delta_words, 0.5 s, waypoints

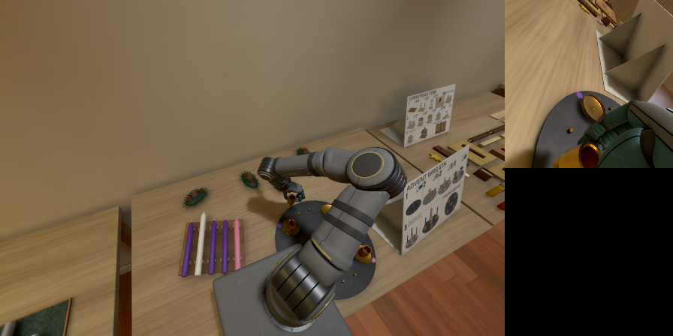R 158 661 433, -1 100 0, 100 1 -2, 24, tips 13 22 104, 18 58 105, 3 59 105. Base. Head -22 48. Camera 767, 0 74 67, 100 0 0

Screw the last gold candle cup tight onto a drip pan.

R right 150 down 23 near 15 ccw 38 tipright 1 close 15t502514496i499490498m500496499 B500500500
